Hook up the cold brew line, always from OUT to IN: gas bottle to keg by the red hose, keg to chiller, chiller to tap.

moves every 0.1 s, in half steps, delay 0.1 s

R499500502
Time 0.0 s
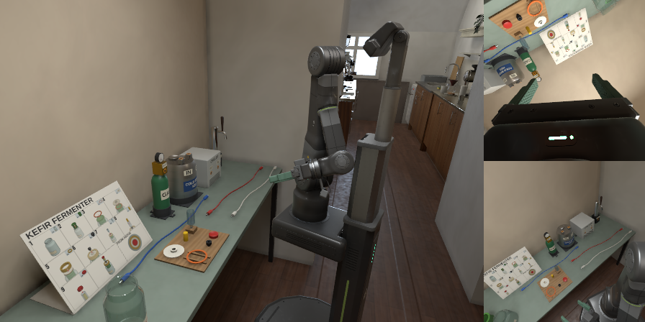C521 R532613489406532510477458412110e579517530

B503496500
B509486500
B517472500
B523461500
B527455500
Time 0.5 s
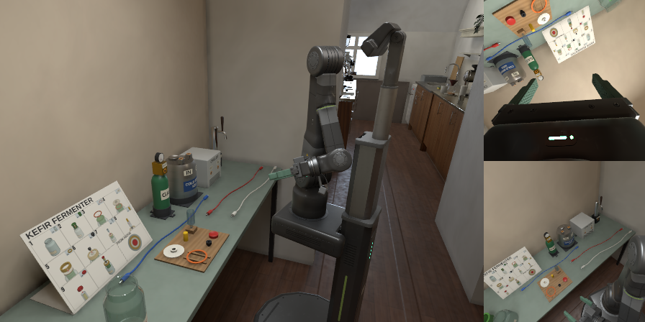C521 R533613501406532510477458412110e580517543

B528455500
B525460500
B518470500
B510483500
hold
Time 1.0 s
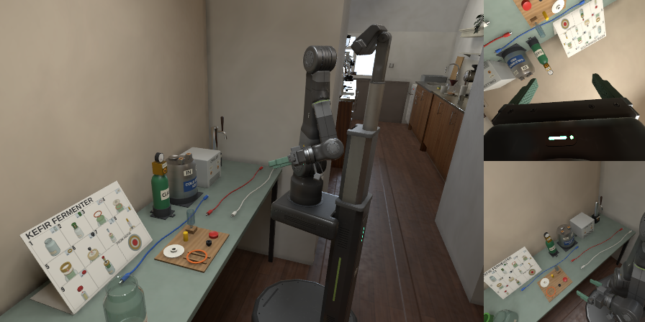C521 R535613524406532509477458412110e581517565

hold
hold
hold
hold
hold
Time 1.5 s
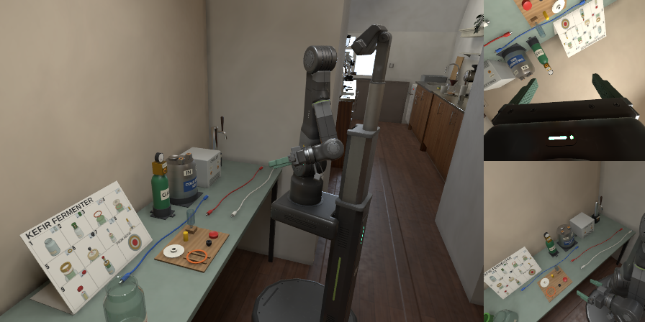C521 R535613523406532510477458412110e581517564

hold
R495504507500502500490
hold
hold
hold
hold
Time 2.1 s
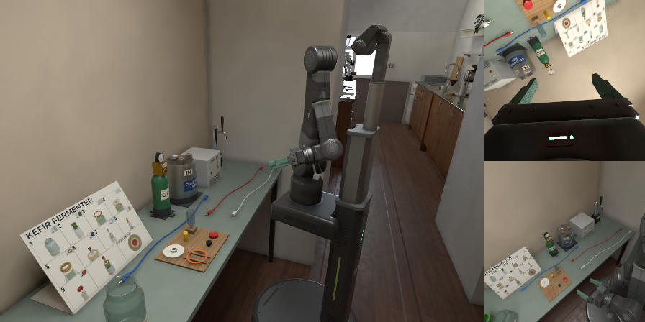C521 R534614524406532510476458412100e582517564

hold
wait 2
R471494503499508497491
R442490504498518495483
R426494510496532488500
R423502518494540482474
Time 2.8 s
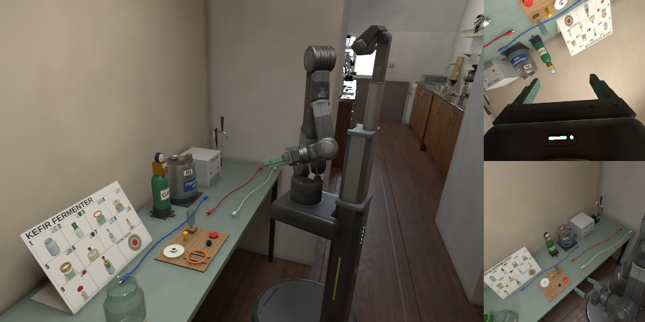C521 R526612524408535519466458416100e581517564

R419516527492542473500
R416528534489540463489
R419540544488534456500
R424550553487526453491
R430558559483520454500
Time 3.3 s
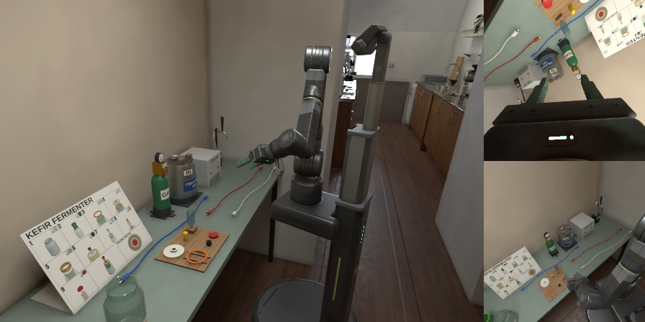C521 R504620533437564544427471438057e577517559

R437564562478516454491
R444568566474514459500
R449570570470516463491
R455572572463520469500
R457572571461524475493
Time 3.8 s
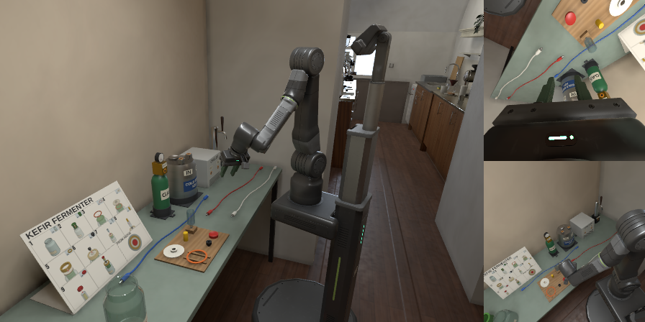C521 R488638551475591533411491456038e561520554

R462572571458530482500
R462572569455534488500
R466570566456538492500
R467568562454542496500
R469568559454546500500
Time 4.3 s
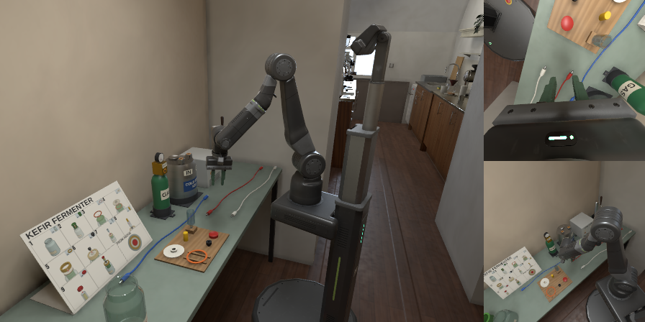C521 R478658570493600497401493489031e535527563

R468566556456548501500
R469570554458550502500
R469576552460548503500
R473578543469538502500
R480576533478528500500
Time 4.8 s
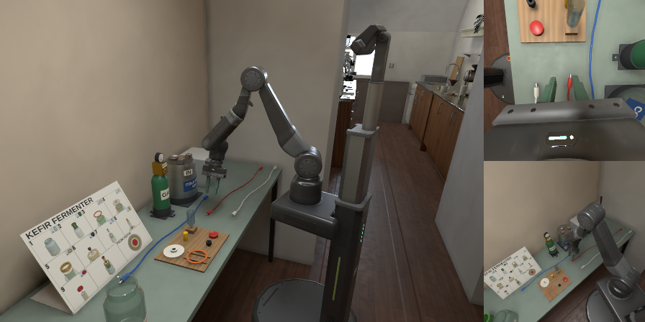C521 R469678585482591463407497536031e513543585

R488566519487516499500
R496552509494508500500
R501528503
R503508499
hold
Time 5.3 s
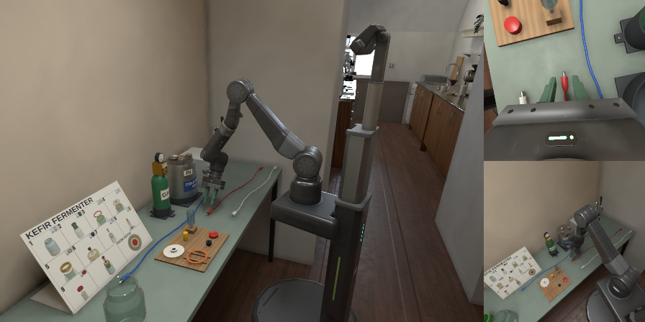C521 R466692589479588457411501546031e505553592

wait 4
R503498499
hold
R503498499
hold
hold
R505518504502498501500
R508540508502496501500
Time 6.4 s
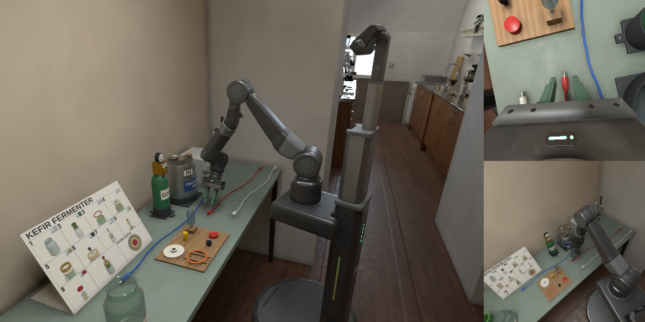C521 R466692588479588457411500546031e504554592

R506548507
R505544504502498501500
R504532502
R503520499
R502508501
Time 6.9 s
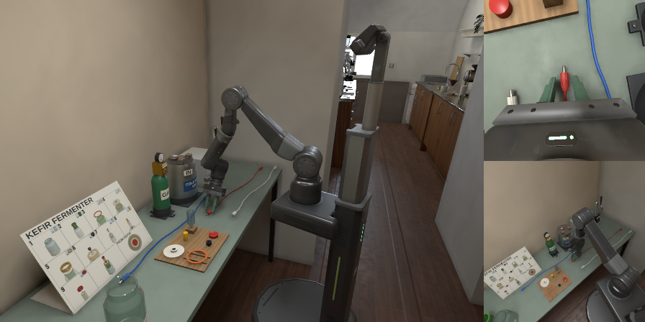C521 R467704590479588458410500544031e498562596

R502502501
hold
R503498499500500500468
hold
hold
hold
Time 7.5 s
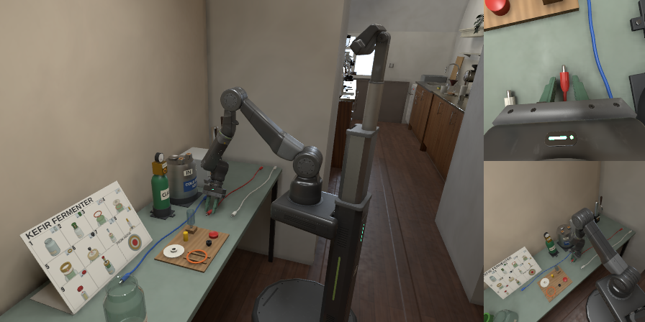C521 R467704590479588458410500544017e498562596

hold
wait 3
R502482501
R499464497
R488444488502498505500
R473430476504498510500
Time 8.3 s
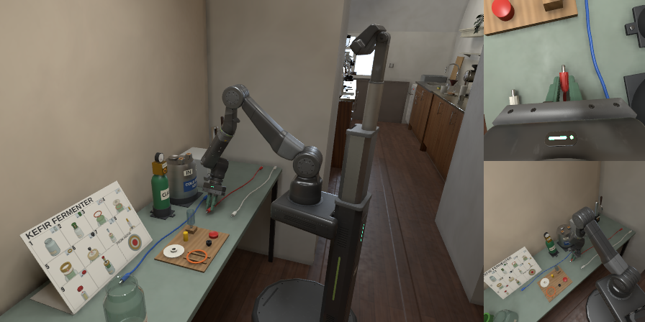C521 R466697589478588458410498543016e502556593

R458426461505514515500
R447430452503534519500
R448436452503548514500
R456442455500554506500
R462444460496552498500
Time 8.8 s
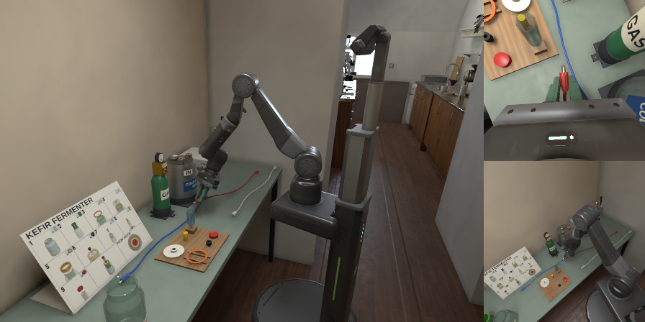C521 R453679577457586472429487569016e512542577

R468446467493548495500
R478446475492544492500
R483448484493542491500
R488450493494540489500
R489454500498540490500
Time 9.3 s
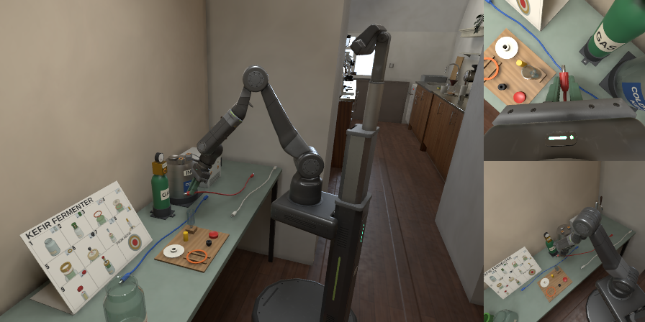C521 R446665571455588485462496592016e521535565

R489458506502540490500
R487460510506542492500
R488462514508542497500
R487462516510542502500
R483462521513544505500
